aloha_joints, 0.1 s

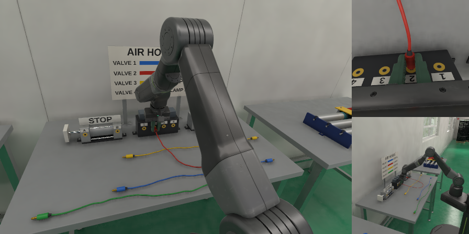R joints -37 56 67 -4 43 12, 632 342 908, 22 12 -97, -47 88 0, 15. Torso joints 498. Base. Camera -174 147 1423, 87 11 -47, 16 -98 7
[-0.651, 0.980, 1.166, -0.062, 0.746, 0.203, 0.13, 0.498, 0.000, 0.000, 0.000]

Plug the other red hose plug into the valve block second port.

[-0.647, 1.000, 1.124, -0.060, 0.756, 0.198, 0.00, 0.498, 0.000, 0.000, 0.000]
